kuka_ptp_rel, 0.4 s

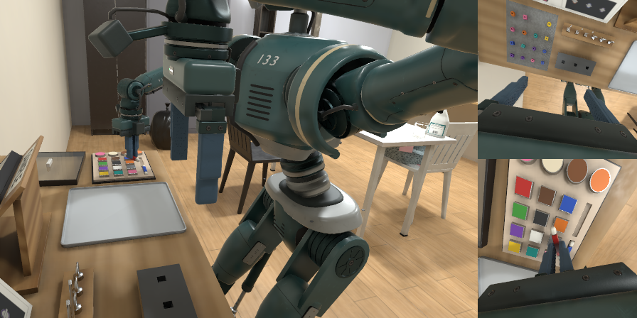R joints 84 90 -104 117 -99 73 -94, 329 -419 60, 0 0 -100, -84 -54 0, 9. L joints -20 112 42 122 118 -95 45, 333 317 309, 0 0 -100, 0 -100 0, 110. Torso joints 371. Base. Camera 428 661 455, -38 -86 -34, -92 37 9

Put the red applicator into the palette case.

R: PTP_REL {A1 -1.23, A2 5.94, A3 0.51, A4 -1.07, A5 0.79, A6 -1.24, A7 8.42}
R: GRIP(0.0)
